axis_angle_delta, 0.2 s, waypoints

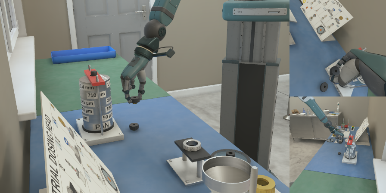R 666 -268 134, 0 0 -100, 91 -42 0, 16, tips 15 24 124, 16 65 126, 7 45 63. Base. Camera 1553 210 494, -85 -42 -33, -43 90 -4

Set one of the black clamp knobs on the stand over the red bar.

position: 1.0 -1.8 5.0; rotation: 0.00 0.00 -1.00 1.0; gripper: 0.1; thumb: 0.1 1.3 -0.3; index: 0.2 -1.3 -0.3; middle: 0.0 0.0 0.0
base: 0.0 0.0 0.0
